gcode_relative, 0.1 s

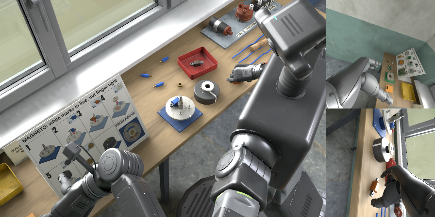R 216 -438 33, 29 -48 -83, 85 52 0, 48, tips 15 3 125, 15 89 125, 6 43 74, -10 40 66, -21 40 60. L 375 479 462, 76 -1 -65, 11 -98 14, 96, tips 15 12 123, 21 -106 124, 4 -106 125, -13 -107 122, -28 -104 102. Base. Camera -7 601 1237, 30 -50 -81, -87 -49 -2

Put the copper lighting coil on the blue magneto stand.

T1 G91 G1 X0.0 Y0.1 Z-3.6 A0.0 B0.0 C0.0 S48.6
